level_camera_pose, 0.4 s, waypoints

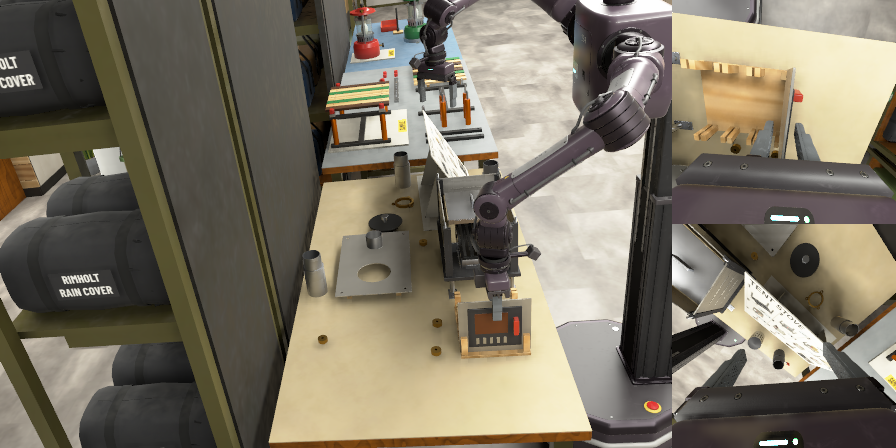R 233 671 1945, 0 100 0, -69 0 72, 110. L 246 931 1190, 1 100 0, -5 0 -100, 30. Base. Camera 1061, -7 48 87, 99 14 0
R558668736500600500431500572110 L562733548501600500495500400030 B500500500

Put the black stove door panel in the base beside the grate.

L561733548501600500495500400000
